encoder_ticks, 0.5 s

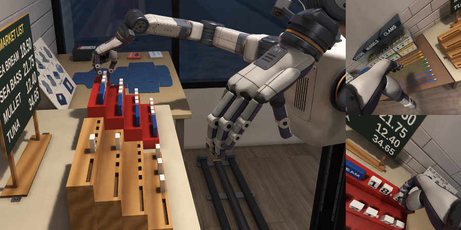R joints 94 79 -80 93 -109 65 -150, 582 -519 194, 10 -3 -99, 96 -24 10, 7, tips 15 35 124, 24 57 125, 7 58 125, -10 42 56, -22 42 51. L joints 122 72 -83 93 -91 93 -159, 511 432 365, 0 0 -100, -100 0 0, 96, tips 15 12 123, 21 -106 124, 4 -106 125, -13 -107 122, -28 -104 102. Torso joints 646. Camera 778 891 620, -28 -88 -39, -95 31 -1
3112,2952,1135,3104,805,2792,340,7,15,35,124,24,57,125,7,58,125,-10,42,56,-22,42,51,3437,2871,1109,3109,1009,3105,238,96,15,12,123,21,-106,124,4,-106,125,-13,-107,122,-28,-104,102,646

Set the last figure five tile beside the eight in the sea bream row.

3110,2952,1135,3101,809,2790,339,0,16,44,122,23,53,124,6,54,123,-11,42,56,-22,42,51,3437,2870,1109,3109,1009,3105,238,96,15,12,123,21,-106,124,4,-106,125,-13,-107,122,-28,-104,102,646
